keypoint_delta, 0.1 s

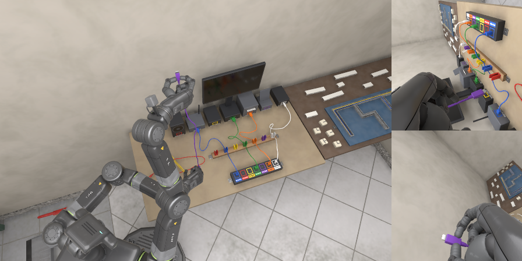R -81 647 552, -15 9 98, 98 10 14, 2, tips 17 35 106, 20 59 108, 6 45 63, -10 43 56, -22 42 51. L -59 1216 441, -17 53 83, -98 0 -20, 29, tips 15 -16 124, 15 -77 126, 6 -44 74, -10 -40 66, -22 -39 60. Base. Camera 1461, -3 88 48, 100 4 0

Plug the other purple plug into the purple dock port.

R500499499505501500497500499t502514492i501486491m500500500r500500500l500500500 L500500499t500500500m500500500r500500500l500500500 B500500500
